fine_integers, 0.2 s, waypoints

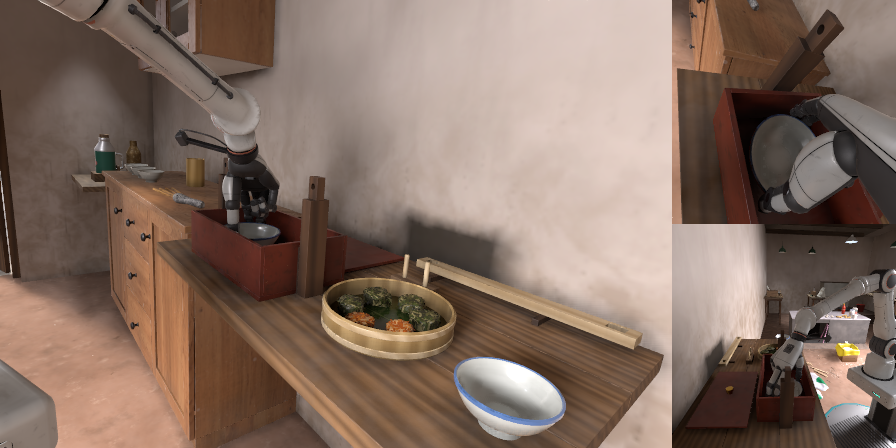R 653 38 69, -7 -5 -100, 90 43 -8, 136, tips 20 9 179, 33 177 162, 4 170 175, -13 47 95, -28 48 89. Base. Camera -16 -585 307, 85 47 -22, 50 -86 8
65313,3814,6917,-16545,-26333,1230,13630,2041,936,17924,3346,17717,16242,376,16971,17513,-1269,4682,9517,-2793,4805,8858,0,0,0

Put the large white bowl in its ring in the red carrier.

65280,3784,6743,-16555,-26346,1214,12800,2001,2405,17886,3350,17731,16233,456,15645,17928,-1287,4634,9566,-2667,4804,8878,-6,-7,0
